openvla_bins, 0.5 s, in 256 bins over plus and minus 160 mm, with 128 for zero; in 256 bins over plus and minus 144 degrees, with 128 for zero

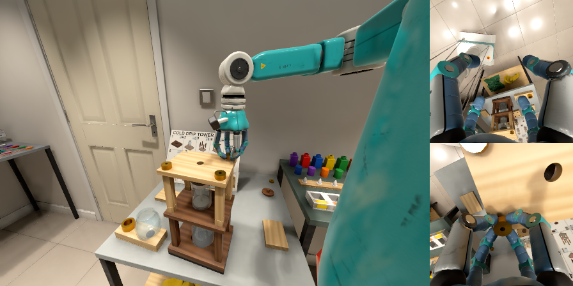R 45 33 406, -1 94 34, -21 -34 92, 19, tips 0 -15 122, 17 0 122, 0 17 123, -15 0 123. L -383 27 -191, 0 94 35, -98 6 -17, 77, tips 0 45 123, 45 0 123, 0 -46 123, -46 0 123. Base. Head -50 20. Camera 487, 0 -94 -34

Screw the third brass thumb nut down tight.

128 128 129 127 180 147 8 128 129 127 127 128 127 129 127 127 129 128 126 128 128 128 128 128 128 157 128 128 128 128 128 128 128 128 128 128 128 128 128 128 128 128 128
